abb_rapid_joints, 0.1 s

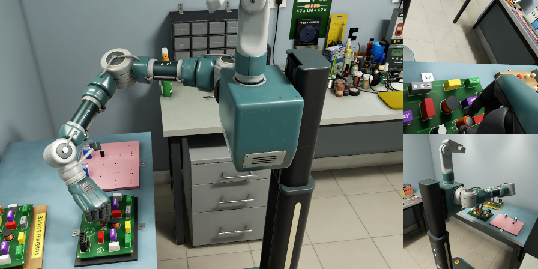R joints 89 24 -111 84 -47 63 87, 462 30 52, -1 3 -100, -70 71 3, 4, tips 15 33 124, 16 58 125, 7 46 63, -10 42 56, -22 41 51. Torso joints 667. Base. Camera 295 856 885, -12 -82 -56, -99 14 0
MoveAbsJ [89.1,23.8,-111.4,83.9,-46.6,63.2,87.1], vmax, fine, tool0;
g_MoveTo 3.9;
Set_thumb [15.2,33.1,123.7];
Set_index [15.7,58.4,125.3];
Set_middle [6.5,45.5,62.7];
Set_ring [-10.0,42.1,56.1];
Set_little [-21.7,41.5,50.9];
Set_torso [667.3];
Set_base [0.0,0.0,0.0];

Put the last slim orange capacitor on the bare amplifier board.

MoveAbsJ [88.9,23.2,-111.3,83.5,-47.1,64.0,85.7], vmax, fine, tool0;
g_MoveTo 0.0;
Set_thumb [17.0,49.1,118.6];
Set_index [18.3,42.0,119.2];
Set_middle [6.5,45.5,62.6];
Set_ring [-10.4,41.6,56.6];
Set_little [-21.1,41.0,51.2];
Set_base [-0.1,-0.1,0.0];
